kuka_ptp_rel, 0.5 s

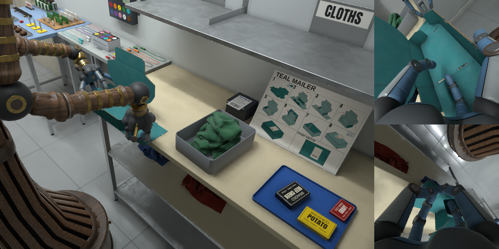R joints -32 -22 34 96 28 -70 -94, 410 -294 893, 14 24 -96, 4 97 25, 50, tips 0 -9 172, 15 0 179, 0 61 183, -15 0 179. L joints -4 -1 12 67 59 -83 -24, 480 57 922, 3 -86 -52, -100 -3 0, 179, tips 0 118 174, 15 0 179, -2 -81 180, -45 1 178. Torso joints 745. Base. Camera -185 -1101 1733, 59 53 -61, 69 -72 4

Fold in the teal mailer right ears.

R: PTP_REL {A1 -4.56, A2 9.56, A3 2.75, A4 -5.09, A5 -7.42, A6 -9.72, A7 -1.63}
R: GRIP(49.9)
L: PTP_REL {A1 -0.02, A2 -0.16, A3 -0.03, A4 0.24, A5 0.05, A6 0.01, A7 0.04}
L: GRIP(142.6)
L: SET_thumb({thumb_x 0.0, thumb_y -31.7, thumb_z 9.2})
L: SET_ring({ring_x 1.3, ring_y -0.7, ring_z -0.6})
